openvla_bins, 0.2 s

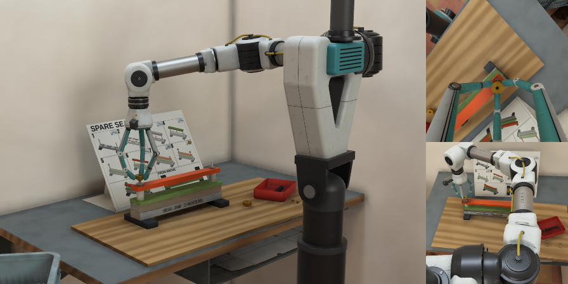R -215 99 1919, 0 98 22, -83 -12 54, 24, tips 0 -18 198, 17 10 198, -16 10 199. Base. Camera 674, 0 -98 -22

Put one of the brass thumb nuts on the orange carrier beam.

128 130 129 128 156 134 13 128 128 128 128 128 128 128 128 128 128 128 128
